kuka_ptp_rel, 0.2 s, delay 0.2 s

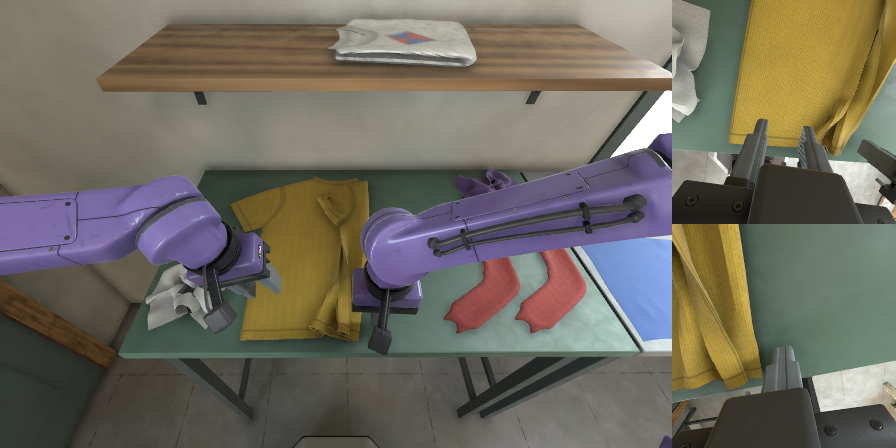R joints 138 26 52 129 -41 -68 100, 345 -72 29, 0 0 -100, -4 -100 0, 0. L joints 139 56 57 137 88 73 -122, 374 119 91, 18 -24 -95, 7 -96 26, 34. Torso joints 599. Base. Head 0 48. Camera 129 0 513, 67 0 -74, 0 -100 0

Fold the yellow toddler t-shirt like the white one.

R: PTP_REL {A1 -0.81, A2 -2.95, A3 1.47, A4 -1.76, A5 0.64, A6 0.35, A7 2.85}
L: PTP_REL {A1 -0.02, A2 -0.03, A3 -0.01, A4 0.06, A5 -0.06, A6 -0.05, A7 0.11}
